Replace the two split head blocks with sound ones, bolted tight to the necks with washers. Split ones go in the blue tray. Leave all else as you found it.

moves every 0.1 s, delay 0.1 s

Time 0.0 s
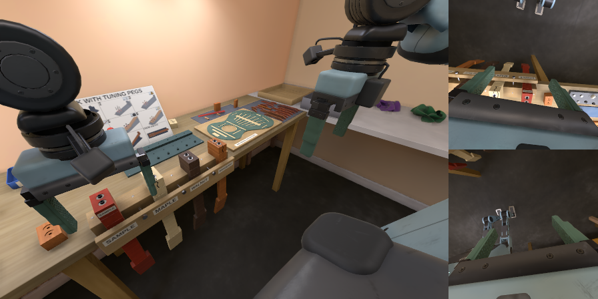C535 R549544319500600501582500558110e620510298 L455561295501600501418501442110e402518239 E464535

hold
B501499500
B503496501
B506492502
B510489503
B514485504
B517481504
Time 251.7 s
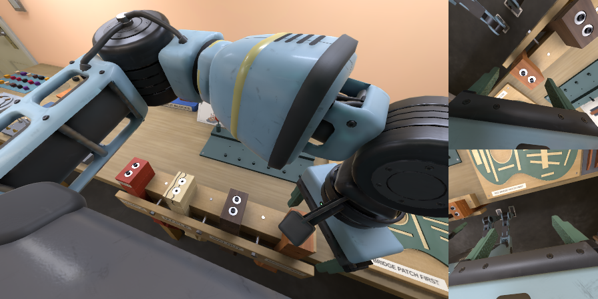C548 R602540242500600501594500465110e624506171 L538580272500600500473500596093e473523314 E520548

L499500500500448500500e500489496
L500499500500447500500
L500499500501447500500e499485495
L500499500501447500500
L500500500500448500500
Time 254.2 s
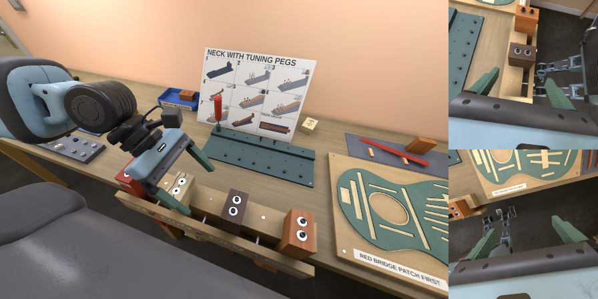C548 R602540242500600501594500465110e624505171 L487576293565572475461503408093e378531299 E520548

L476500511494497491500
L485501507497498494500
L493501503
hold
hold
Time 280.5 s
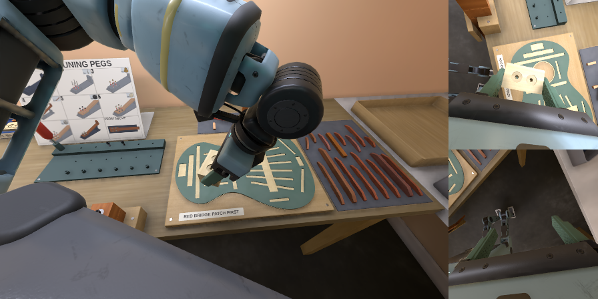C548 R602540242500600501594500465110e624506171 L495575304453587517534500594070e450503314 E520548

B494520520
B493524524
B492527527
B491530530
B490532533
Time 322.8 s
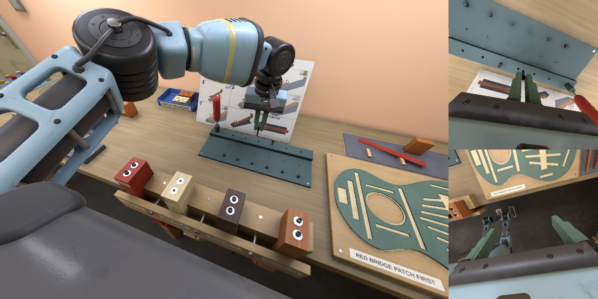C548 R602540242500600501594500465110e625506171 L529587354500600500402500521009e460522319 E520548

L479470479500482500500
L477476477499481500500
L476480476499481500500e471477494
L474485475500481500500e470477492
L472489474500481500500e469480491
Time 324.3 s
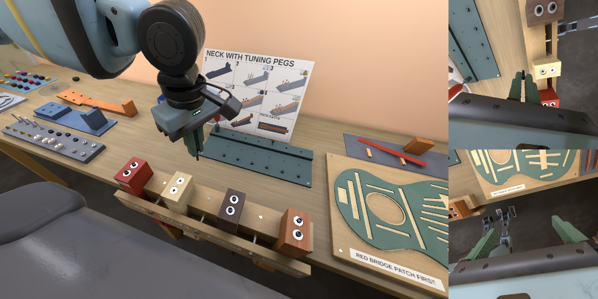C548 R602540242500600501594500465110e625506171 L484570310500600500434501425009e407507310 E520548

L482505482499489501500
L491510491499494500500
L497508497
hold
hold
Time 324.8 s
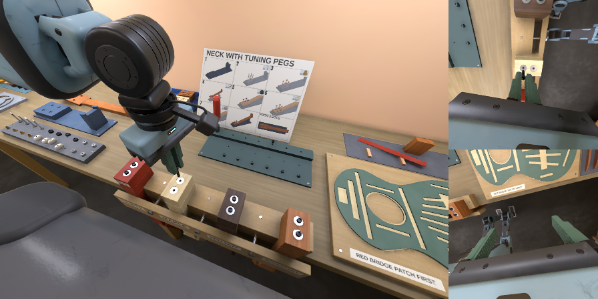C548 R602540242500600501594500465110e625506171 L475572302500600500448500415009e398509307 E520548

hold
L500502501500497500500
L500505501500494500500
L499508500500492500500
L499510500500491500500
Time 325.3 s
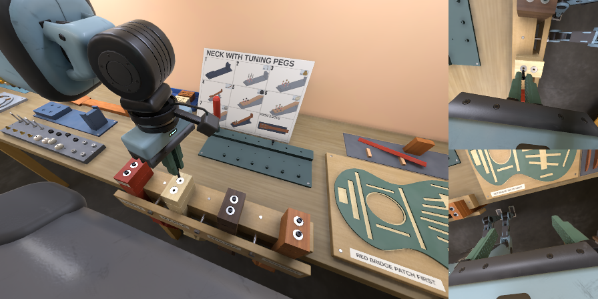C548 R602540242500600501594500465110e625506171 L475574302500600500453500412009e398510307 E520548

L500510500500493500500
L500509500
L500506500
hold
hold
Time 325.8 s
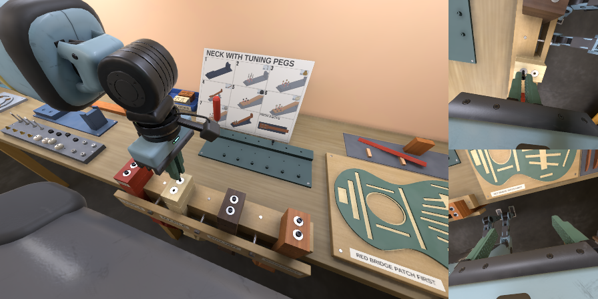C548 R602540242500600501594500465110e625506171 L475578302500600500460500408009e399511308 E520548

hold
L500505500
L500511500
L500514500
L500512500500504500500
L500507500500523500500e501503502
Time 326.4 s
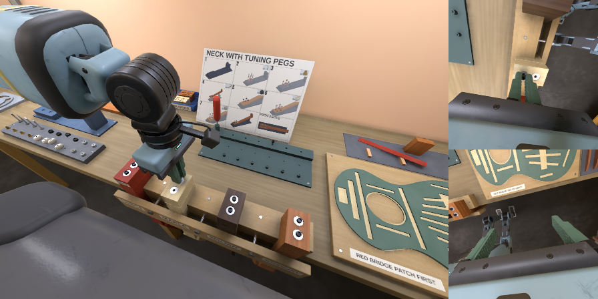C548 R602540242500600501594500465110e625506171 L475583303500600500459500409009e399513310 E520548

L501502501500543499500e500503501
L500501501500553499500
L500501501500555500500
L500501501500555500500e499508503
L500501501500555500500
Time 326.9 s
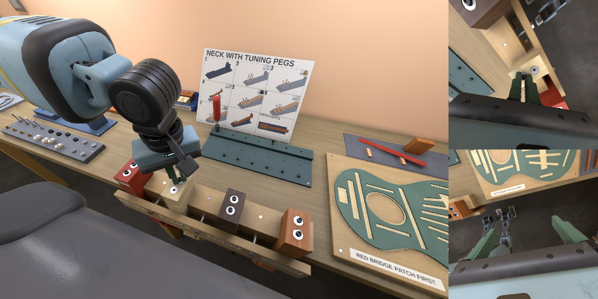C548 R602540242500600501594500465110e625506171 L475584302500600500405500469008e399516311 E520548

L500501501500555500500e499506502
L500501500499555500500
L501501501499555500500e500505502
L501501501499556500500
L501501501500555500500
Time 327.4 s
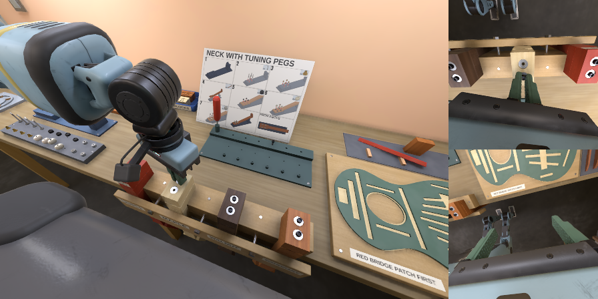C548 R602540242500600501594500465110e625506171 L475584302500600500425500566008e399519312 E520548

L501501502500555499500e499506501
L500501502499555499500
L500501502500555500500
L500501501500555500500e500506502
L500501501500555500500
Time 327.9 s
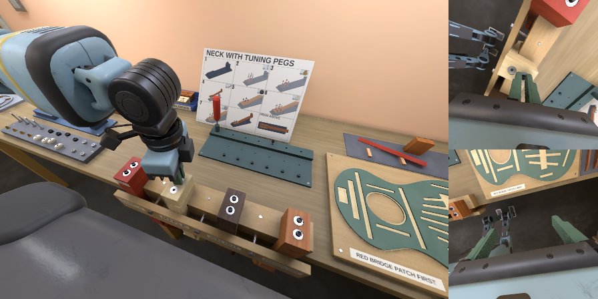C548 R602540242500600501594500465110e625506171 L475584302500600500518500598008e398523313 E520548

L500501501500555500500e500504501
L500501501499555500500
L500501501499555500500
L500501501500555500500e500504501
L500501501500555499500
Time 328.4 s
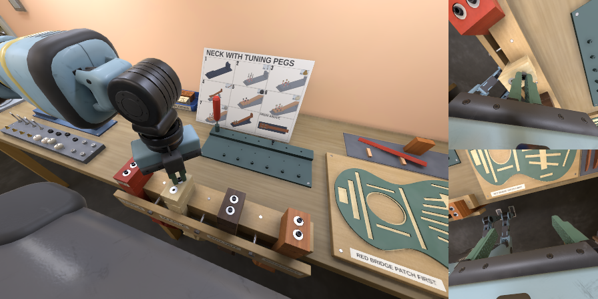C548 R602540242500600501594500465110e625506171 L475583302500600500594500535008e399526314 E520548

L500501501499555500500
L500501501499555500500e501504501
L500501501500556500500
L500501501500555500500
L500500501500555500500e500504501
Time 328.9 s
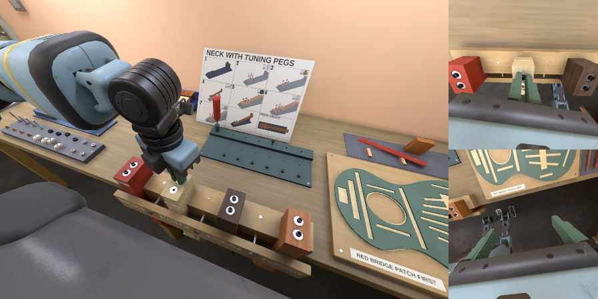C548 R602540242500600501594500465110e625506171 L475583302500600500578500438008e399528314 E520548

L500501501499555500500
L500500501499552500500
L500498501500532500500
L500497501500512500500
L500496501
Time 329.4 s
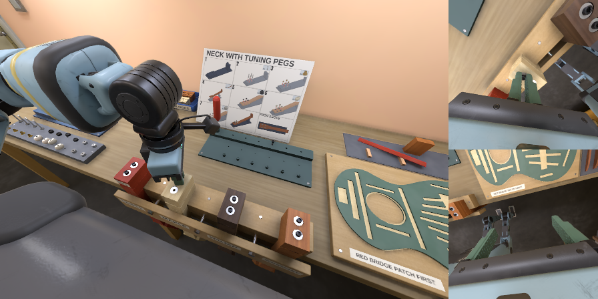C548 R602541242500600501594500465110e625506171 L475584302500600500510500400008e399531315 E520548

hold
hold
L500496502501499500510
L500496502501499500507
hold
hold
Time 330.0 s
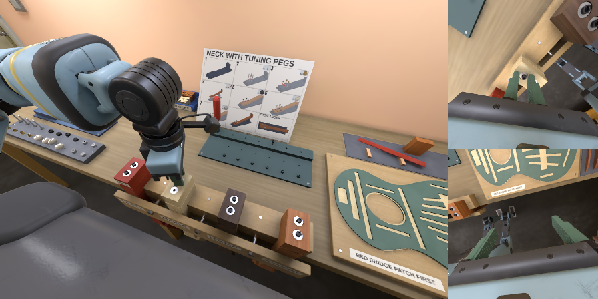C548 R602540242500600501594500465110e625506171 L475583303500600500509500400018e399531315 E520548

hold
hold
L500497499
L500494499500496500500
L500494500500479500500e499492498
L500497500500460500500e498492498
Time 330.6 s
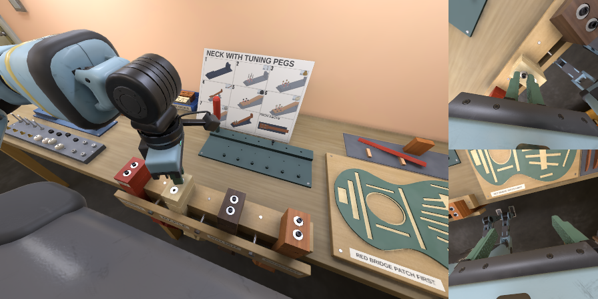C548 R602540242500600501594500465110e625506171 L475582302500600500511500401015e399530315 E520548

L500498500500451500500
L500498500501449500500e498492498
L500498500501448500500
L500498500501448500500
L500498500500449500500e499493498
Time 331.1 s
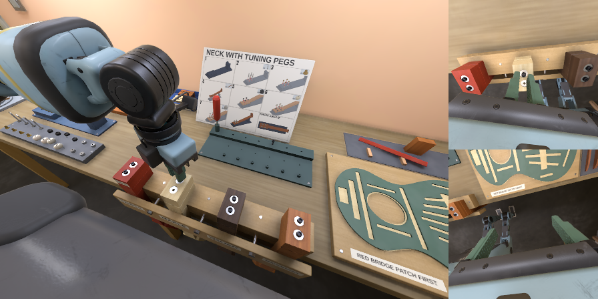C548 R602540242500600501594500465110e624506171 L475579302500600500583500444015e398525313 E520548

L500498500500449500500
L500498500501448500500
L500499500501449500500e501493498
L501499500500450500500
L500498500500449500500
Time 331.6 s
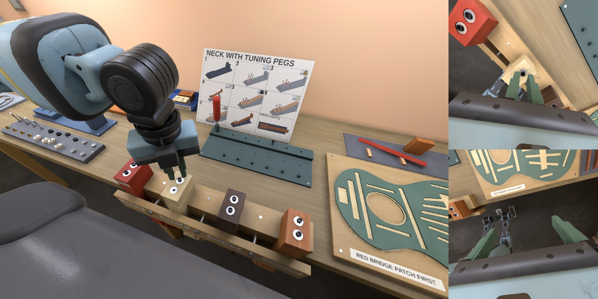C548 R602540242500600501594500465110e625506171 L475579303500600500593500537015e398523313 E520548

L500498500501449500500e500491497
L500498500501449500500
L500498499500448500500
L501499500500451500500e501493498
L505500505500468500500
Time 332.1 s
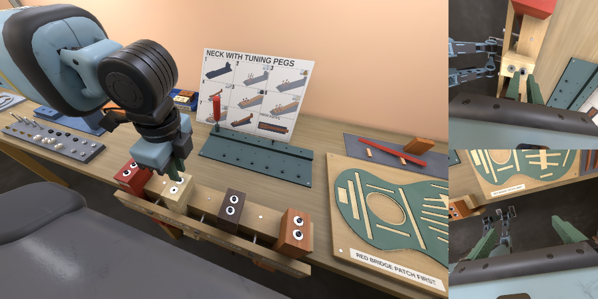C548 R602540242500600501594500465110e625506171 L475578302500600500523500597015e398519311 E520548

L512499510500484500500
L524500517500488500500
L533500524500485500500
L538500528500482500500
L540500529500481500500e540492510
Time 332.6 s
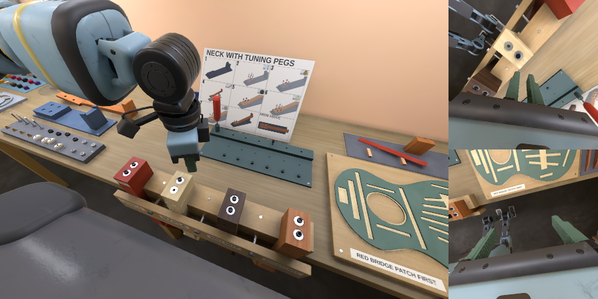C548 R602540242500600501594500465110e625506171 L485578309500600500482500598015e408516315 E520548

L541501529500482500500
L541500530501482500500
L540500530501481500500
L540500530501481500500
L541501530501481499500e543503502
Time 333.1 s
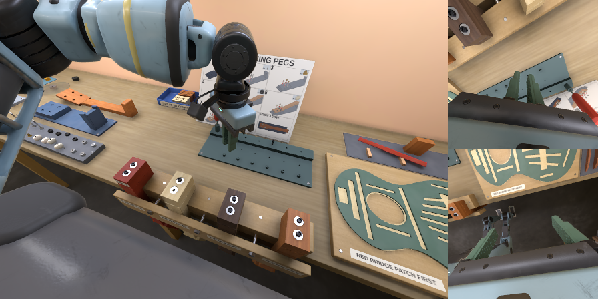C548 R602540242500600501594500465110e625506171 L507578326499600500448500586015e430515320 E520548

L540503529501481499500e544504500
L539507529500481500500e545508498
L538512528500482500500
L537518527501482500500
L535521526501482500500
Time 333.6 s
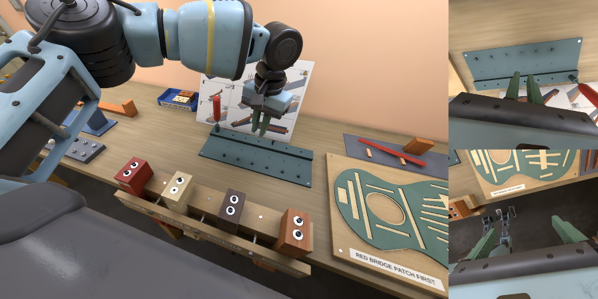C548 R602540242500600501594500465110e625506171 L528581341499600499422500562015e455519319 E520548

L530523523501483500500
L527523520501485499500
L520520515501489499500
L511518509500493500500
L505514504
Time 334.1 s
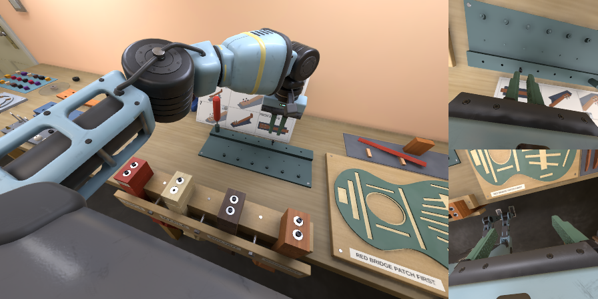C548 R602540242500600501594500465110e625506171 L544592353500600500407500537015e477532314 E520548

L502507502
L500502501
hold
hold
L500503500
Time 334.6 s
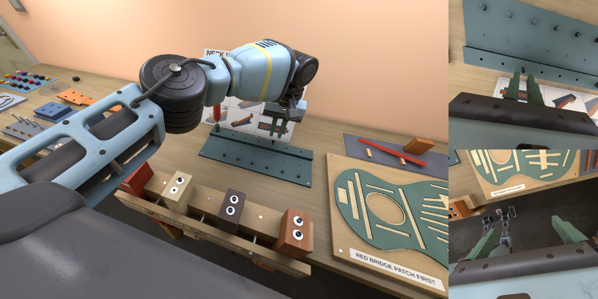C548 R602540242500600501594500465110e625506171 L545596354500600499406500535015e480536312 E520548

L500508500
L500513500
L500516500
L500515499
L500510500
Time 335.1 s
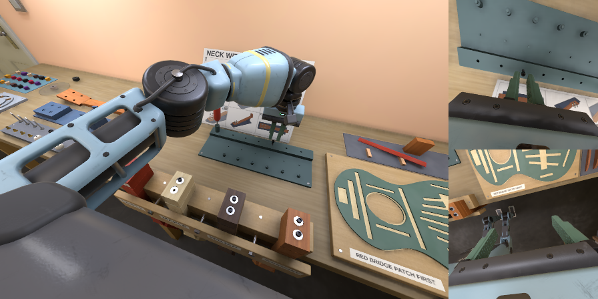C548 R602540242500600501594500465110e625506171 L545601354500600499406500535015e480539313 E520548

L500505500
hold
hold
hold
L500500500500500500485
hold
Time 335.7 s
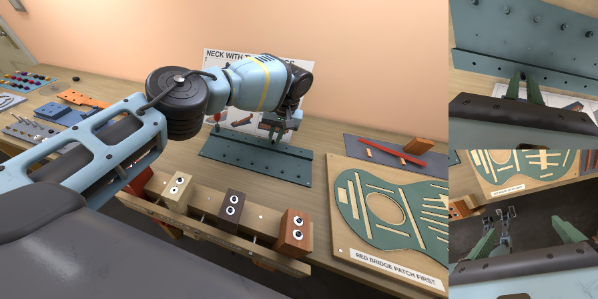C548 R602540242500600501594500465110e625506171 L545604354500600500406500535015e480540313 E520548

hold
hold
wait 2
L500497500
L500493500
L500487500e498489499
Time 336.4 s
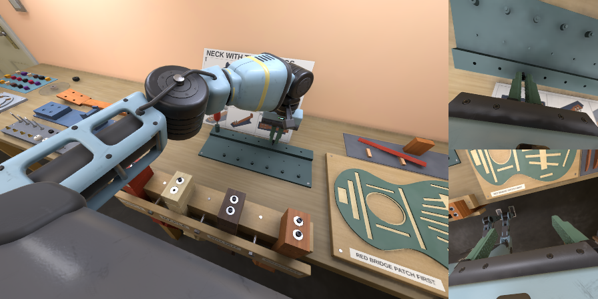C548 R602540242500600501594500465110e625506171 L545603354500600500406500535009e480540313 E520548

L499481499500499500500
L492471494500494500500
L484463488500489500500
Re500500501 L476459482500485500500e461461511
L472460478500482500500
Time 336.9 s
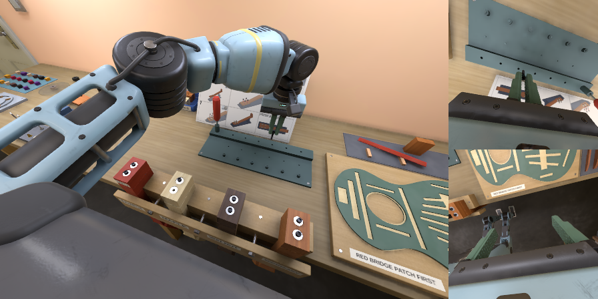C548 R602540242500600501594500465110e625506171 L541588350500600500403500524009e473530315 E520548

L469464475500480500500
L468470474499480501500
L465476472499481501500e460471498
L463483471500481500500
L461490469500480500500
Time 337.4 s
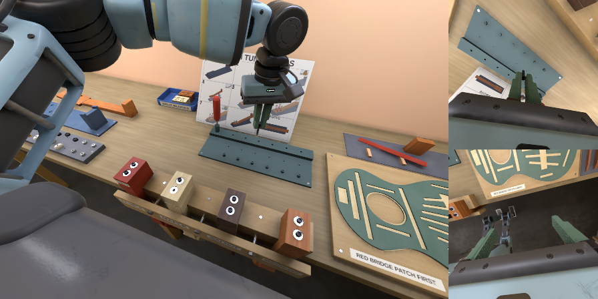C548 R602540242500600501594500465110e625506171 L523572336500600500401500488009e451511317 E520548

L459496467499480501500
L458499466499481501500e457485491
L458499466500481500500e457488490
L457499466500480500500e456499493
L457499466500480500500e456509495
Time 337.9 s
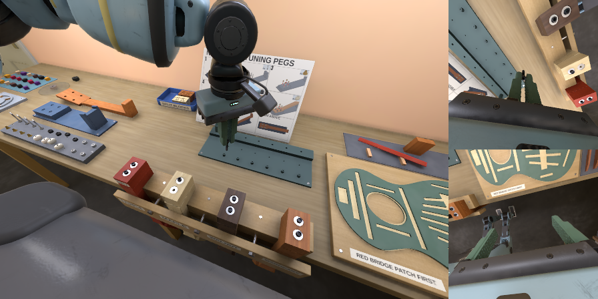C548 R602540242500600501594500465110e625506171 L501570318501600501411501454009e427502313 E520548

L457500467499480501500e457512494
L458499468499481501500e459513492
L459499468500481501500e460513490
L463501470500483500500
L475506479500488500500
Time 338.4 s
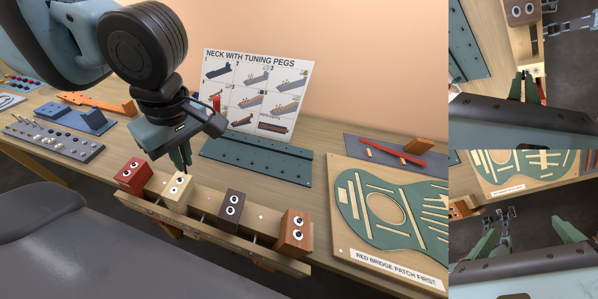C548 R602540242500600501594500465110e625506171 L478569300500600500434500425009e403508309 E520548

L487510490500494501500
L496507497499497501500
L500502500499499500500
L500500500
hold
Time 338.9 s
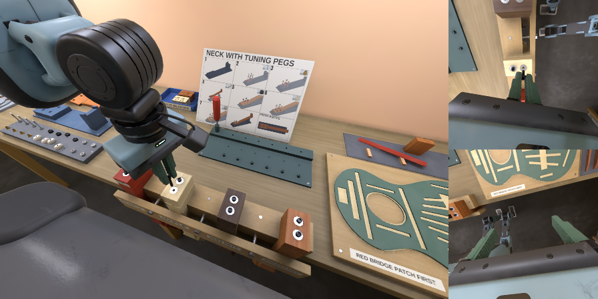C548 R602540242500600501594500465110e625506171 L473572296500600500440500420009e396510307 E520548

hold
hold
L500502500500498500500
L500504500500496500500
L500506500500494500500
L500507501501491500500
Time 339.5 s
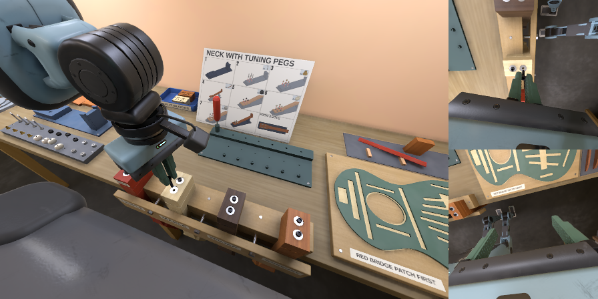C548 R602540242500600501594500465110e625506171 L473573296500600500444500417009e396511307 E520548

L499508501501491500500
L499508500500494500500
L500508500500497500500
L501507500
hold
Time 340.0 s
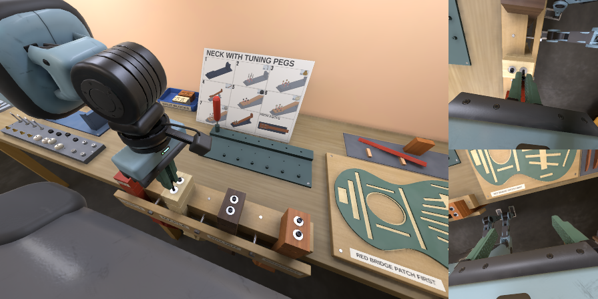C548 R602540242500600501594500465110e625506171 L473578296500600500453500412009e397512308 E520548

L500501500
hold
hold
L500505500
L500511500
L500513500
